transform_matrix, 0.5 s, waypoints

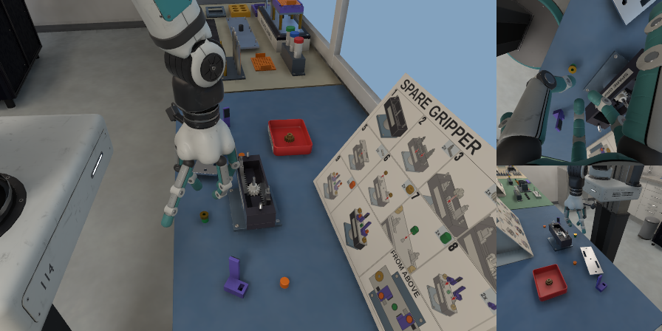R 315 226 95, 0 0 -100, 96 -28 0, 28, tips 0 -22 147, 112 -36 130, 13 18 147, -13 18 146, -113 -36 129. Camera 364 -261 548, 4 77 -64, 100 -6 0
matrix: 0.276 0.961 0.005 0.315 0.961 -0.276 0.000 0.226 0.002 0.005 -1.000 0.095; gripper: 0.028; thumb: 0.000 -0.022 0.147; index: 0.112 -0.036 0.130; middle: 0.013 0.018 0.147; ring: -0.013 0.018 0.146; little: -0.113 -0.036 0.129

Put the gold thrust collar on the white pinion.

matrix: -0.040 0.999 0.003 0.300 0.999 0.040 -0.002 0.221 -0.002 0.003 -1.000 0.055; gripper: 0.029; index: 0.113 -0.036 0.129; ring: -0.013 0.018 0.147
